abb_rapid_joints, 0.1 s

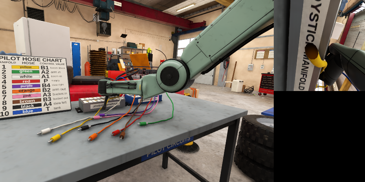R joints -9 39 44 -82 -47 22, 868 -72 917, 25 -89 -37, 96 19 19, 0, tips 17 43 127, 25 69 130, 8 54 76, -14 51 67. Torso joints 650. Camera 133 435 1100, 71 -68 -18, -69 -73 4
MoveAbsJ [-9.4,39.4,43.7,-81.5,-46.8,21.5], vmax, fine, tool0;
g_MoveTo 0.0;
Set_thumb [16.8,42.9,127.2];
Set_index [24.9,69.1,130.1];
Set_middle [7.8,53.8,75.9];
Set_ring [-13.5,51.4,67.5];
Set_torso [649.6];

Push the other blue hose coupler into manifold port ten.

MoveAbsJ [-9.3,39.9,43.6,-77.9,-47.5,15.6], vmax, fine, tool0;
Set_thumb [24.8,64.3,115.7];
Set_index [29.0,46.9,116.0];
Set_middle [7.8,53.7,75.9];
Set_ring [-13.5,51.4,67.4];
